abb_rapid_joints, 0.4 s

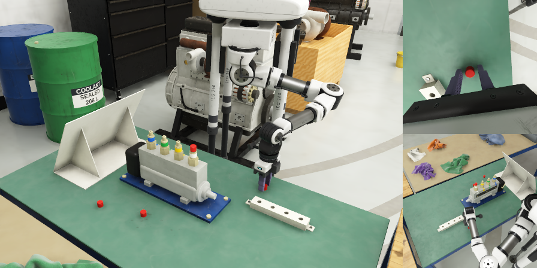R joints -95 81 104 130 105 85 75, 552 170 18, 0 -1 -100, -93 36 0, 35. Torso joints 665. Base. Camera 1612 250 809, -83 -26 -48, -30 95 1
MoveAbsJ [-94.9,81.2,104.0,129.5,105.5,84.8,74.8], vmax, fine, tool0;
g_MoveTo 35.5;
Set_torso [665.0];
Set_base [0.0,0.0,0.0];

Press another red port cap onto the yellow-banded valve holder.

g_MoveTo 0.5;
